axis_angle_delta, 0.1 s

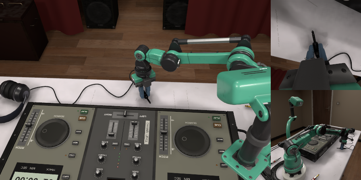R 421 200 923, -10 3 -99, 27 96 0, 13. Camera -47 611 1614, 54 -42 -73, -65 -76 -4

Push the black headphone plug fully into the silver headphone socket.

position: -1.0 1.3 0.9; rotation: 0.00 0.00 -1.00 12.5; gripper: 0.0
